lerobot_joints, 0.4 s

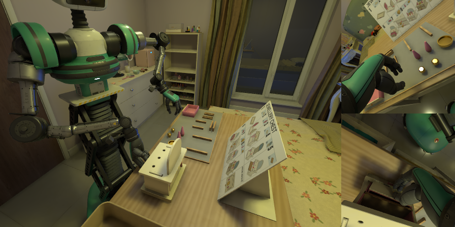R joints 23 26 -63 101 8 -73 -121, 434 -51 39, 90 9 -43, -42 -4 -90, 6, tips 15 36 124, 23 57 125, 6 58 125, -10 40 66, -21 39 60. L joints 24 93 -74 141 2 -59 102, 290 306 114, 4 2 -100, -96 -27 -4, 24, tips 15 -27 125, 24 -67 125, 6 -66 125, -10 -40 66, -21 -39 60. Torso joints 397. Base. Camera 840 -406 575, -55 69 -46, 78 62 -1
{"right_j1.pos": 22.6, "right_j2.pos": 26.4, "right_j3.pos": -63.2, "right_j4.pos": 101.4, "right_j5.pos": 7.8, "right_j6.pos": -72.7, "right_j7.pos": -121.1, "right_grip.pos": 6, "right_thumb_x.pos": 14.6, "right_thumb_y.pos": 36.4, "right_thumb_z.pos": 124.2, "right_index_x.pos": 23.3, "right_index_y.pos": 57.3, "right_index_z.pos": 125.3, "right_middle_x.pos": 6.2, "right_middle_y.pos": 57.8, "right_middle_z.pos": 125.2, "right_ring_x.pos": -9.6, "right_ring_y.pos": 40.5, "right_ring_z.pos": 65.9, "right_little_x.pos": -21.4, "right_little_y.pos": 39.3, "right_little_z.pos": 59.7, "left_j1.pos": 24.1, "left_j2.pos": 92.8, "left_j3.pos": -73.6, "left_j4.pos": 141.0, "left_j5.pos": 1.9, "left_j6.pos": -58.5, "left_j7.pos": 101.6, "left_grip.pos": 25, "left_thumb_x.pos": 15.1, "left_thumb_y.pos": -27.4, "left_thumb_z.pos": 124.7, "left_index_x.pos": 24.1, "left_index_y.pos": -66.6, "left_index_z.pos": 125.2, "left_middle_x.pos": 6.0, "left_middle_y.pos": -66.1, "left_middle_z.pos": 125.4, "left_ring_x.pos": -9.6, "left_ring_y.pos": -39.9, "left_ring_z.pos": 65.7, "left_little_x.pos": -21.2, "left_little_y.pos": -38.8, "left_little_z.pos": 59.7, "t1.pos": 396.7, "forward.pos": 0.0, "left.pos": 0.0, "turn_left.pos": 0.0}

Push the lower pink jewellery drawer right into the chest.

{"right_j1.pos": 23.5, "right_j2.pos": 25.6, "right_j3.pos": -63.1, "right_j4.pos": 99.9, "right_j5.pos": 8.4, "right_j6.pos": -72.3, "right_j7.pos": -121.7, "right_grip.pos": 7, "right_thumb_x.pos": 14.7, "right_thumb_y.pos": 36.1, "right_thumb_z.pos": 124.2, "right_index_x.pos": 23.3, "right_index_y.pos": 57.4, "right_index_z.pos": 125.4, "right_middle_x.pos": 6.1, "right_middle_y.pos": 57.8, "right_middle_z.pos": 124.7, "right_ring_x.pos": -9.6, "right_ring_y.pos": 40.5, "right_ring_z.pos": 66.0, "right_little_x.pos": -21.2, "right_little_y.pos": 39.5, "right_little_z.pos": 59.5, "left_j1.pos": 22.6, "left_j2.pos": 108.1, "left_j3.pos": -78.3, "left_j4.pos": 133.1, "left_j5.pos": -5.3, "left_j6.pos": -35.4, "left_j7.pos": 110.4, "left_grip.pos": 25, "left_thumb_x.pos": 15.1, "left_thumb_y.pos": -27.5, "left_thumb_z.pos": 124.7, "left_index_x.pos": 24.1, "left_index_y.pos": -66.7, "left_index_z.pos": 125.2, "left_middle_x.pos": 5.7, "left_middle_y.pos": -66.5, "left_middle_z.pos": 125.7, "left_ring_x.pos": -9.8, "left_ring_y.pos": -40.7, "left_ring_z.pos": 65.2, "left_little_x.pos": -21.0, "left_little_y.pos": -38.8, "left_little_z.pos": 59.9, "t1.pos": 396.7, "forward.pos": 0.0, "left.pos": 0.0, "turn_left.pos": 0.0}
